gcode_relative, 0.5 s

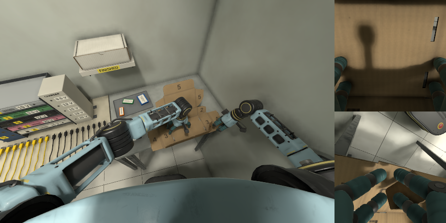R 388 -335 846, 10 30 -95, -59 79 19, 8, tips 19 -12 131, 19 12 131, -19 11 131, -19 -12 131. L 421 -114 815, 0 0 -100, -23 97 0, 109, tips 19 63 131, 19 -63 131, -19 -63 131, -19 63 131. Base. Head -7 57. Camera 117 -9 1480, 54 -6 -84, -12 -99 0

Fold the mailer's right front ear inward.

T1 G91 G1 X9.6 Y34.9 Z1.0 A3.4 B16.1 C-16.5 S8.3
T2 G91 G1 X0.4 Y0.1 Z-0.2 A0.0 B0.0 C0.0 S94.8
T2 M100 (index) 0.0 0.7 1.0
